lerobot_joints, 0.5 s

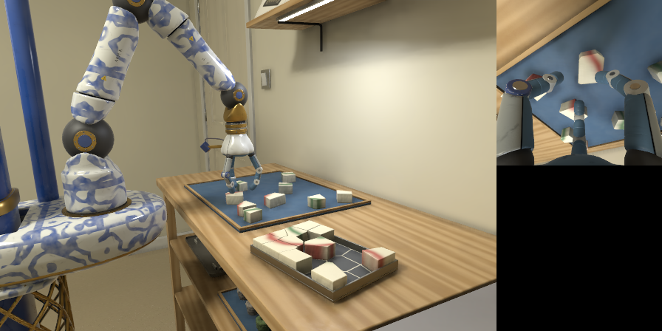R joints 9 17 6 123 -4 40 -32, 432 -26 63, 1 -1 -100, 85 52 0, 53, tips 0 -34 146, 30 17 147, -30 17 146. Torso joints 528. Base. Camera 64 -911 310, 40 89 -19, 91 -42 -4
{"j1.pos": 9.3, "j2.pos": 17.4, "j3.pos": 6.3, "j4.pos": 122.7, "j5.pos": -3.7, "j6.pos": 39.7, "j7.pos": -32.0, "grip.pos": 37, "thumb_x.pos": 0.0, "thumb_y.pos": -34.3, "thumb_z.pos": 146.4, "index_x.pos": 30.0, "index_y.pos": 17.2, "index_z.pos": 147.0, "middle_x.pos": -30.1, "middle_y.pos": 17.4, "middle_z.pos": 146.4, "t1.pos": 527.7, "forward.pos": 0.0, "left.pos": 0.0, "turn_left.pos": 0.0}

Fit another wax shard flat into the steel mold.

{"j1.pos": 6.9, "j2.pos": 17.9, "j3.pos": 7.5, "j4.pos": 123.2, "j5.pos": -3.7, "j6.pos": 39.1, "j7.pos": -29.9, "grip.pos": 37, "thumb_x.pos": 0.0, "thumb_y.pos": -34.2, "thumb_z.pos": 146.3, "index_x.pos": 30.0, "index_y.pos": 17.3, "index_z.pos": 146.9, "middle_x.pos": -30.2, "middle_y.pos": 17.5, "middle_z.pos": 146.4, "t1.pos": 527.7, "forward.pos": 0.0, "left.pos": 0.2, "turn_left.pos": 0.0}
